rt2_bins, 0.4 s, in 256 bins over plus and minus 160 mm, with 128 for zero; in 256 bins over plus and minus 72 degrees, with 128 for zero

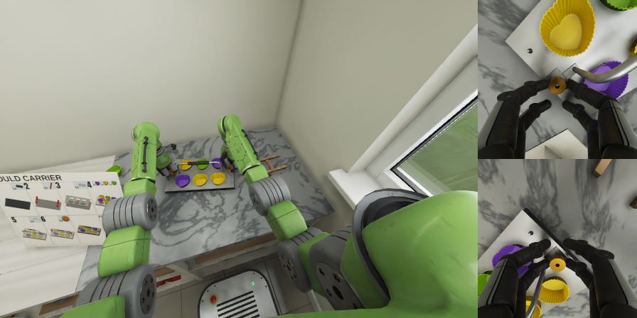R 602 -135 44, 0 0 -100, -81 -58 0, 17, tips 18 -17 147, 18 16 147, -18 19 147, -18 -20 147. L 647 173 44, 0 0 -100, -82 -58 0, 24, tips 19 20 146, 18 -20 147, -18 -17 146, -18 16 147. Base. Head -17 49. Camera 110 -23 681, 63 -19 -76, -29 -96 0

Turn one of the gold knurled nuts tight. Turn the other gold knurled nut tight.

0 129 129 128 128 128 138 255 128 148 117 128 99 110 128 98 109 128 158 110 128 127 128 128 128 138 250 128 100 112 128 165 103 128 163 104 128 94 104 128 128 128 128 128
